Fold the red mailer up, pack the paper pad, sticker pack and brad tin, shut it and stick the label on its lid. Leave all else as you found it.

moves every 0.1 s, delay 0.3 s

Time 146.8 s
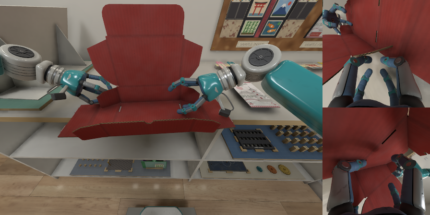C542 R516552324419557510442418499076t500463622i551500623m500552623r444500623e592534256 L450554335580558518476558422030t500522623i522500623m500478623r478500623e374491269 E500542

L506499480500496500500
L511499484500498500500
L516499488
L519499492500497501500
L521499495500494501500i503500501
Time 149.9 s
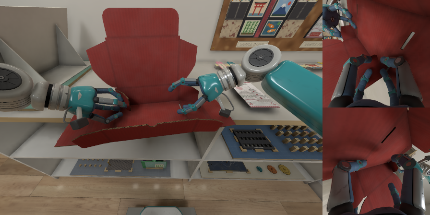C542 R516552324419557510442418500076t500463622i551500623m500552623r440500622e592534256 L466553317571558541501558418031t500522623i523500623m500478623r478500623e382469284 E500542

L484499496500504500500
L481499493500505500500
L475499487500506500500
L478498479500508499500
L483498471500509499500
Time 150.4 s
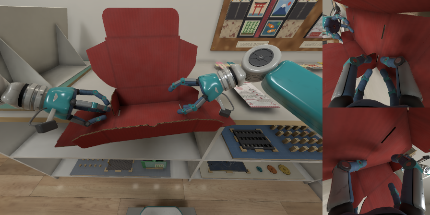C542 R516552324419557510442418500076t500463622i551500623m500552623r441500623e592534256 L455554313575558533491558419030t500522623i523500623m500478623r478500623e367479266 E500542

L487498467500509499500
L488498467500510499500
L488499467500510500500e492493480
L488499467500509500500
L491499477500507500500
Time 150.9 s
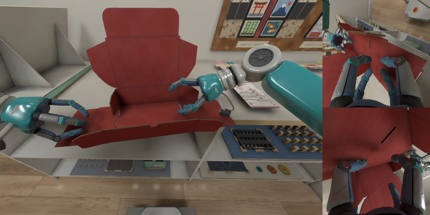C542 R516552324419558510442418500076t500463622i551500623m500552623r441500623e592534256 L445554299579558521479558421030t500522623i523500623m500478623r478500623e359487245 E500542

L496499490
L500499499
hold
hold
hold
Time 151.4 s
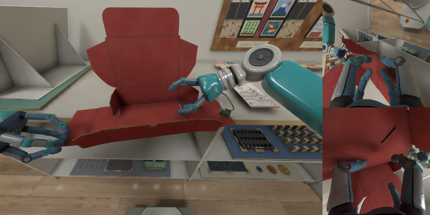C542 R516552324419558510442418500076t500463622i551500623m500552623r441500623e592534256 L440553287581558512469558424030t500522623i523500623m500478623r478500623e356484236 E500542

L506499488
L512499477
L514499472
L514499474500499500500
L519500483
L524500494e505502522
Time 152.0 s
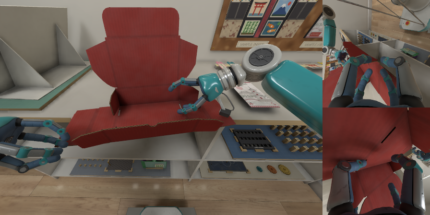C542 R516552324419558510442418500076t500463622i551500623m500552623r441500623e592534256 L444553281581558512469558424030t500522623i523500623m500478623r478500623e356483235 E500542

L528499502e510503534
L527499507e510504532
L515499509e507505518
L501499511e502503504
L493499512
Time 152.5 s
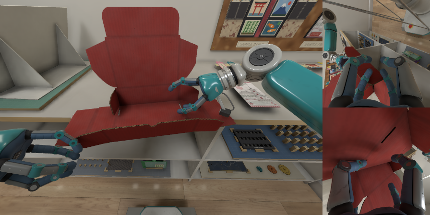C542 R516552324419558510442418500076t500463622i551500623m500552623r441500623e592534256 L456553276581558512470558424030t500522623i523500623m500478623r478500623e357483242 E500542

L492499512
L493499512m500499500
L493499512
L495499513
L496499513
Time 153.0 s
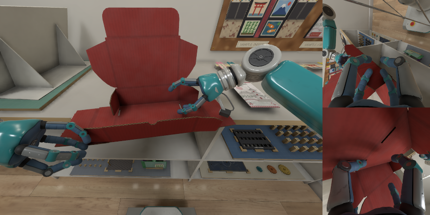C542 R516552324419557510442418500076t500463622i551500623m500552623r441500623e592534256 L456553282581558512470558424030t500522623i523500623m500479623r478500623e359485246 E500542

L498499514
L499499514
L500499515m500498501
L500499514m500497501
L501499509
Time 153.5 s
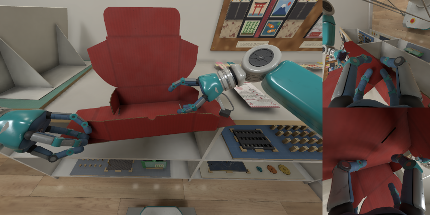C542 R516552325419557510442418500076t500463622i551500623m500552623r441500622e592534256 L453553289581558512470558424029t500522623i523500623m500479623r478500623e359487246 E500542

Lm500496501
hold
hold
L500499506500503500500m500495501
L498498511500505500500
L499498513500504500500
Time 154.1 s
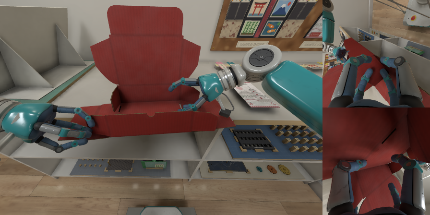C542 R516552325419557510442418500076t500463622i551500623m500552623r440500622e592534256 L453553293581558513470558424029t500522623i523500623m500480623r478500623e360488247 E500542

L502498512500503500500
L505498512m500496501
L507499512
L508499511
L507500511m500496502
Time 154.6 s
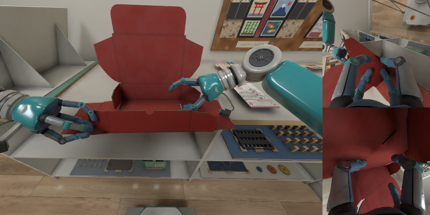C542 R516552325419557510442418500076t500463622i551500623m500552623r440500622e592534256 L453553298581558508466558426030t500522623i523500623m500478623r478500623e362490249 E500542

L505500507e504500509
L504500503
hold
Lm500494502
L501498499
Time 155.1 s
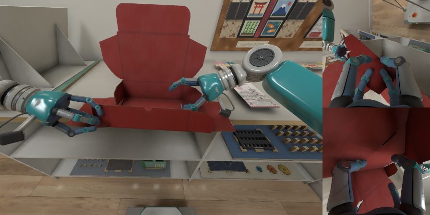C542 R516552325419557511442418500076t500463622i551500623m500552623r440500622e592534256 L455553302581558508466558426029t500522623i523500623m500479623r479500623e364491254 E500542

L495491488r499500500
L489481478t500504500i503500500m500490501r495500500
L488466481t500505500i504500500m500490500r495500500
L495458492500501502500m500497499
L503470502502504512500t500507500i507500500m500496499r493500500
L509488507504507523500t500502500i502500500m500502499r498500500
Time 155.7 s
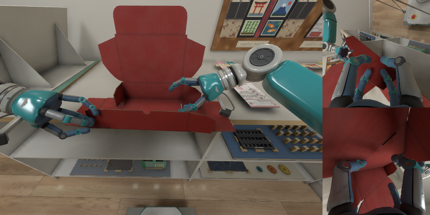C542 R516552325419557510442418500076t500463622i551500623m500552623r440500622e592534255 L453549298581558508466558426035t500523623i523500623m500474625r477500623e361486250 E500542

L511497511505509529500t500507500i508500500m500495500r492500500
L512499512505510531500t500506500m500496500
L512499513504511533500
L513499513503511533500
L513499513502512533500e553492554
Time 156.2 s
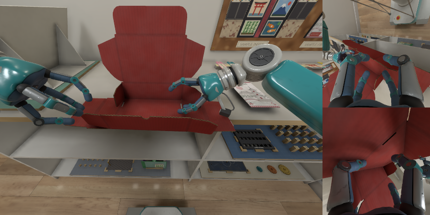C542 R516552325419558510442418500076t500463622i551500623m500552623r440500622e592534256 L454537298563578505444549433048t500530623i530500623m500469623r470500623e363472260 E500542

L512499511500513532500e559490549
L509499508500509523500e546492533
L504499503500504510500
hold
hold
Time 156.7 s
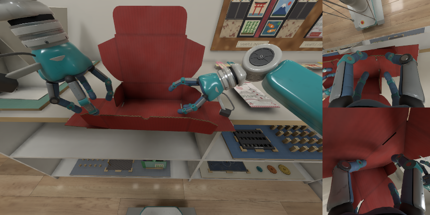C542 R516552325419558510442419500076t500463622i551500623m500552623r440500622e592534256 L460538304508600500413508451057t500535623i535500623m500465624r465500623e387468288 E500542

hold
hold
hold
L500500500
hold
hold
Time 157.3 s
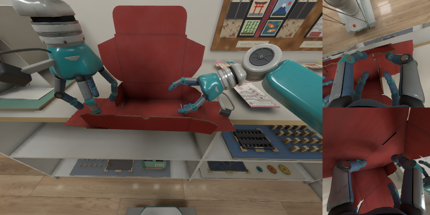C542 R516552325419558510442419500076t500463622i551500623m500552623r440500622e592534256 L461538305500600500411500454057t500535623i535500623m500465624r465500623e392467291 E500542

L499502493500499500500
L499505487
L499507487500499500500
L499509491
L499513496
L500515500
L500516502
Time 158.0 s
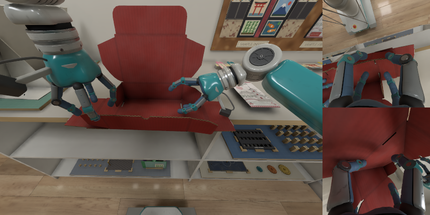C542 R516552325419558510442419500076t500463622i551500623m500552623r440500622e592534256 L460540301500600500412500453057t500535623i535500623m500465624r465500623e392468291 E500542

L500515502500502500500
L500510502500512500500
L500504502499523500500i499500500m500501500r501500500
L500501503499528500500t500495499i492500498m500508498r507500498
L501500505500530500500t500497500i496500500m500504500r503500500
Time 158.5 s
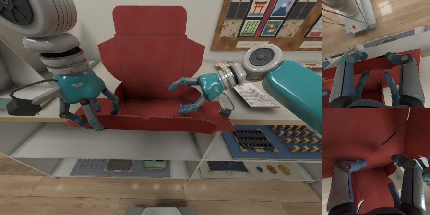C542 R516552325419558510442418500076t500463622i551500623m500552623r440500622e592534256 L460549301500600500412500453057t500535623i535500623m500465624r465500623e392474290 E500542

L501499508500530500500t500495500i496500500m500504500r504500500
L502499509500529500500t500497499i495500499m500505499r505500499
L503499509500530500500t500486496i480500493m500520493r520500494
L504499508500530500500t500477490i468500484m500532484r531500485e508492505
L505499508499530500500t500473487i467500479m500534479r533500480e508493505
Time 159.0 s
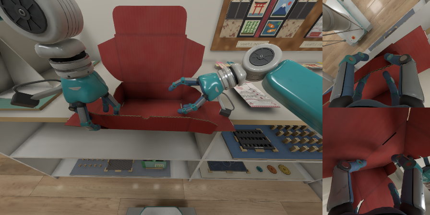C542 R516552325419558510442419500076t500463622i551500623m500552623r440500622e592534256 L460550303500600500400500501049t500532623i530500623m500470623r469500623e394472291 E500542

L506499507499530500500t500481490i478500486m500521486r522500486
L507499507500530500500t500491496i481500489m500514492r512500494
L508498507500530499500i480500488
L509498505500530499500t500490495i477500484m500516490r515500491
L510499504501531499500i476500482m500516488r515500490
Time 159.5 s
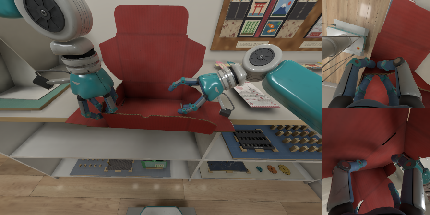C542 R516552325419558510442418500076t500463622i551500623m500552623r440500622e592534256 L462550307499600499415500553004t500511615i512500617m500493614r493500613e397470294 E500542

L511500504501531499500
L511501504500531499500i475500481r516500489
L512501502500531499500
L514501501501531499500m500516486r516500488e512497505
L516501499501532498500
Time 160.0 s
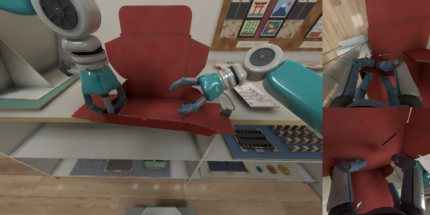C542 R517552325419558511442419500076t500462622i551500623m500552623r440500622e592534256 L465550310499600499455500589001t500509616i513500619m500495616r493500615e401469296 E500542

L518501498501533498500
L518501497501533497500
L518501497501531497500t500490494m500518483r517500486
L515501498501521497500
Li479500485m500521480
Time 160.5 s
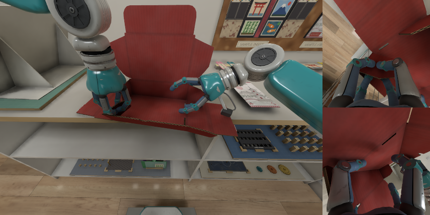C542 R518552325419558511442419500076t500463622i551500623m500552623r439500622e593534255 L469550309497600498507502600003t500510616i512500619m500494618r493500617e406467298 E500542

hold
hold
hold
hold
hold
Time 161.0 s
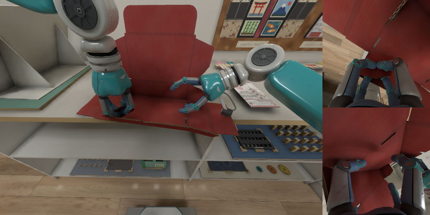C542 R518552325419558511442419501076t500463621i551500623m500552623r440500622e593534255 L472550308496600499534502594006t500510617i509500617m500491620r492500618e409467299 E500542

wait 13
L508501501
hold
L507501501501500497500
L503501503502488497500
L498501504502474497500
L494502504502467497500
L491502503501465498500t500493495i485500490m500517486r514500489e489501496
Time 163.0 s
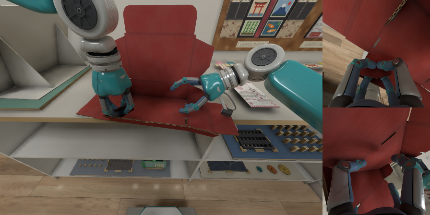C542 R518552325419558511442419501076t500463621i551500623m500552623r440500622e593534255 L472550308497600499532502595006t500510617i509500617m500491620r492500618e409467298 E500542

L490501500501464499500t500498499i495500498m500506497r505500498e490501496
L490499498501464500500t500501500i501500501m500499501r499500501
L491498496500464500500t500503500i503500501m500498501r497500501
L491496495500466500500t500501500i501500500m500500501r499500500
L492490495500473500500t500501500i501500500m500499500r499500500
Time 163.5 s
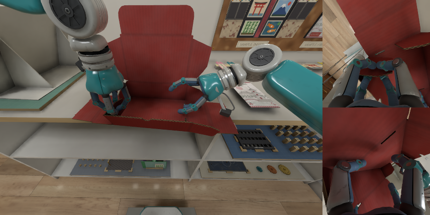C542 R516552325419558510442419500076t500462622i551500623m500552623r441500623e592534256 L468550310499600500472500596006t500510617i509500616m500491619r493500617e404467297 E500542

L495482495500480500500t500502500i503500500m500497500r497500500
L497475495501487500500t500503500m500496500
L498474495500493500500t500502500i503500500m500497500
L499483497t500502502i504500502m500492501r493500502
Lt500505504i507500504m500491502r491500504
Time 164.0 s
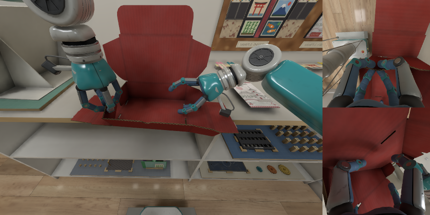C542 R516552325419558510442419499076t500462622i551500623m500552623r441500623e592534256 L464544308499600500430500571012t500514617i512500617m500488620r489500618e399467294 E500542

L500499500500500500500t500507505i508500505m500492503r490500504
Lt500507503i507500503m500494502r492500503
L501498499t500501502i501500502m500501501r499500502
L505495494501501500500t500499500i498500500m500504499r503500500
L510492489502502500500t500489496i485500494m500516493r517500493
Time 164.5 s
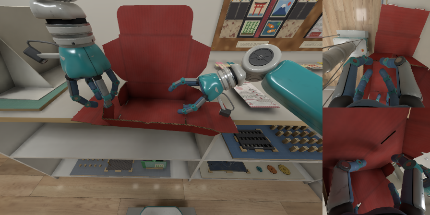C542 R516552325419558510442419499076t500462622i551500623m500552623r441500623e592534256 L464539307499600500427500569029t500521622i520500621m500478622r480500622e397463294 E500542

L515496484503503500500t500498499i497500499m500503499r503500499
L519502479503503500500t500491496i487500494m500513494r513500494e515502507
Re498504495 L520506477503504500500t500505503i506500504m500493504r494500504e520504508
L521506477504504499500t500498500i496500499m500504499r504500499
L522507479504504499500t500506503i509500504m500491504r491500504
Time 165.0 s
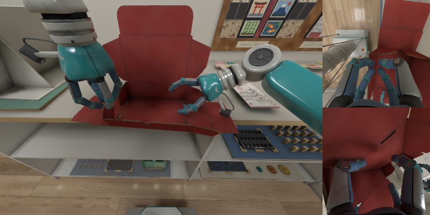C542 R516552325419558510442419499076t500462622i551500623m500552623r441500623e592534256 L469537301499600503429498571017t500516620i514500620m500486620r487500620e399462295 E500542

L524507482504503500500m500494503
L524509483503503500500
L524510486503503500500
L522515492
L520518498
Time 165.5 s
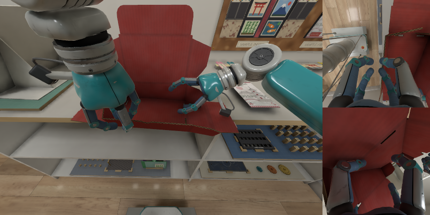C542 R516552325419558510442419499076t500462622i551500623m500552623r441500623e592534256 L481541290500600510434493575024t500519623i518500622m500482623r482500622e412466299 E500542

L512513505
L504504510
L501499513
L501499514
L501499513r499500500
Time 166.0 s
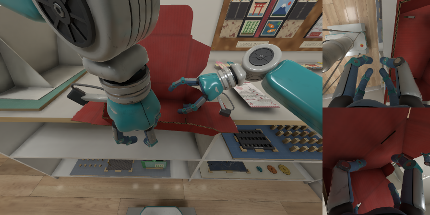C542 R516552325419558510442419499076t500462622i551500623m500552623r441500623e592534256 L490548289500599512436491576026t500520623i520500623m500480623r481500623e424473301 E500542

L501499513
L501499513
L501499512r498500501
L500498502r494500502
L500498490r490500504
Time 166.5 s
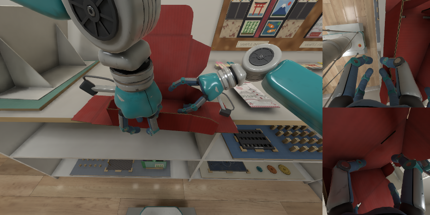C542 R516552325419558510442419499076t500462622i551500623m500552623r441500623e592534256 L491548296501599511436492576026t500520623i520500623m500480623r483500622e423472301 E500542

L499498482500500500500r489500503
L498498480r496500501
L498498487r501500500
Lr503500499
L500499500
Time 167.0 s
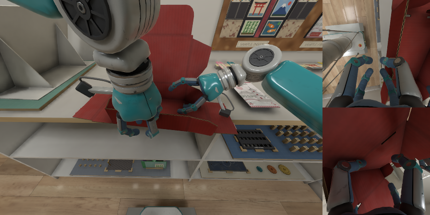C542 R516552325419557510442418500076t500463622i551500623m500552623r441500622e592534255 L491548292501599512436491576026t500520623i520500623m500480623r478500624e423472301 E500542

hold
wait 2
L481493501
L462487503
L453484504
L454485504
